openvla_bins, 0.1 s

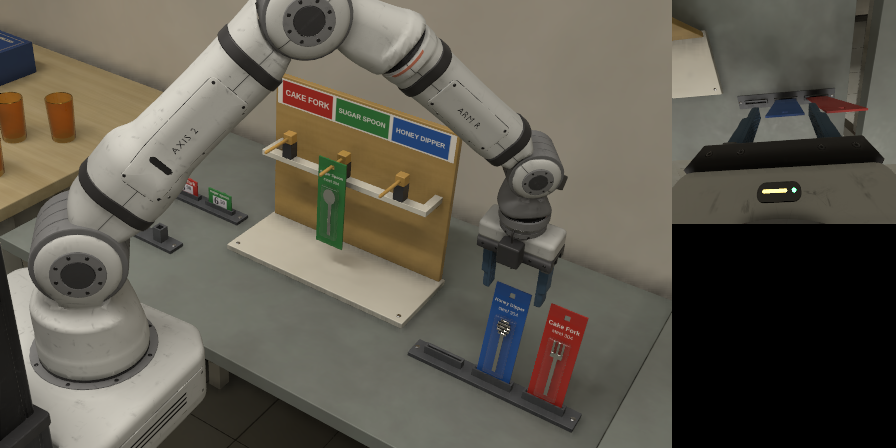R 261 91 1249, 4 75 66, 83 34 -44, 70. Camera 933, 5 -83 -55

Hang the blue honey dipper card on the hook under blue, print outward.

128 132 131 128 128 128 162
